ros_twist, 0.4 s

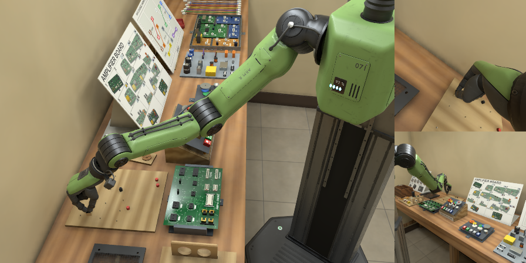R 634 -445 59, 4 3 -100, 65 -76 0, 0, tips 15 41 123, 17 53 124, 7 45 63, -10 42 56. Base. Camera 926 244 894, -57 -52 -64, -66 75 -2

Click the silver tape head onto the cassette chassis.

twist: {linear: {x: -0.003, y: 0.021, z: 0.184}, angular: {x: 0.00, y: 0.00, z: -0.08}}
gripper: {position: 0.000}
thumb: {thumb_x: 0.000, thumb_y: 0.000, thumb_z: 0.000}
index: {index_x: 0.000, index_y: 0.000, index_z: 0.000}
middle: {middle_x: 0.000, middle_y: 0.000, middle_z: 0.000}
ring: {ring_x: 0.000, ring_y: 0.000, ring_z: 0.000}
cmd_vel: {linear: {x: 0.000, y: 0.000}, angular: {z: 0.000}}
